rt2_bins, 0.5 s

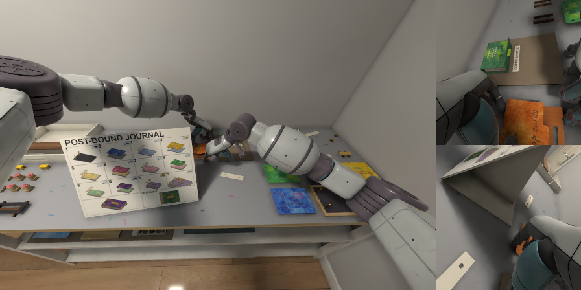R 699 45 23, 24 -10 -97, 0 99 -10, 85, tips 21 -14 152, 22 130 153, 9 54 93. L 805 148 19, -30 11 -95, -58 77 28, 33, tips 24 -21 137, 24 -95 139, 8 -54 93. Base. Head 5 43. Camera 219 7 571, 73 6 -68, 9 -100 0

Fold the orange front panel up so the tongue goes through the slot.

0 140 129 136 128 128 128 73 128 128 128 127 128 128 128 128 128 128 128 128 128 128 128 215 128 128 128 128 128 128 128 128 128 128 128 128 128 128
